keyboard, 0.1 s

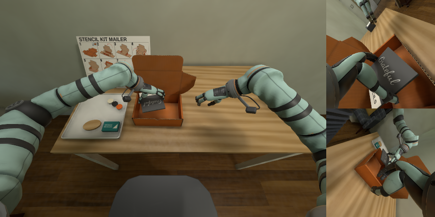R 179 391 302, -6 96 26, -99 -8 6, 30, tips 13 18 104, 18 61 105, 3 61 105. L -57 438 358, -2 100 6, -97 -1 -25, 81, tips 13 20 98, 18 -99 98, 3 -99 99. Base. Head 0 46. Camera 1336, 0 82 58, 100 0 0

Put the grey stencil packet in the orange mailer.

L> d20 f4 e4
